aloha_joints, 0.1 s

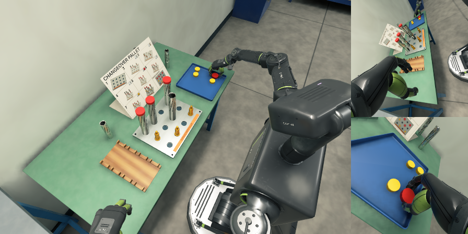R joints 69 74 -101 48 144 -38 -62, 456 -638 20, -1 -1 -100, 99 15 -1, 39, tips 16 20 124, 24 74 125, 6 74 125, -10 40 63, -21 39 57. L joints 65 88 -36 102 123 -92 -43, 353 386 337, 0 0 -100, -42 91 0, 52, tips 15 -14 124, 24 -80 125, 6 -80 125, -10 -40 66, -22 -39 59. Torso joints 447. Base. Camera 194 352 977, 28 -48 -83, -86 -50 0
[1.137, 1.538, -0.634, 1.782, 2.153, -1.604, -0.745, 0.54, 0.015, -0.014, 0.124, 0.024, -0.080, 0.125, 0.006, -0.080, 0.125, -0.010, -0.040, 0.066, -0.022, -0.039, 0.059, 1.196, 1.300, -1.758, 0.845, 2.513, -0.671, -1.091, 0.41, 0.016, 0.020, 0.124, 0.024, 0.074, 0.125, 0.006, 0.074, 0.125, -0.010, 0.040, 0.063, -0.021, 0.039, 0.057, 0.447, 0.000, 0.000, 0.000]

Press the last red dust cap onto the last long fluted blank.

[1.136, 1.538, -0.634, 1.782, 2.153, -1.604, -0.745, 0.54, 0.015, -0.013, 0.124, 0.023, -0.080, 0.125, 0.007, -0.081, 0.126, -0.010, -0.040, 0.066, -0.021, -0.039, 0.059, 1.196, 1.300, -1.758, 0.845, 2.513, -0.671, -1.091, 0.25, 0.018, 0.049, 0.116, 0.022, 0.057, 0.121, 0.005, 0.058, 0.120, -0.010, 0.040, 0.061, -0.021, 0.039, 0.055, 0.447, 0.000, 0.000, 0.000]
